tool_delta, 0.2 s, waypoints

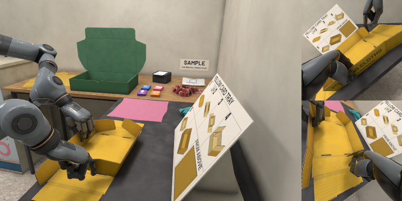R -208 394 433, -12 99 -7, 85 14 50, 0, tips 35 77 95, 29 109 121, 6 40 65, -13 38 59. L -258 407 673, 7 100 -3, -95 7 29, 0, tips 17 -39 123, 24 -53 124, 6 -53 123, -13 -51 120. Base. Camera 444, 0 35 93, 100 -1 0

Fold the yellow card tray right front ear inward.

R481490502501499495500t500500500i500501500m500499501r500500500 L500500504500500500500t503476490i499514494m500505497r500503499 B500500500
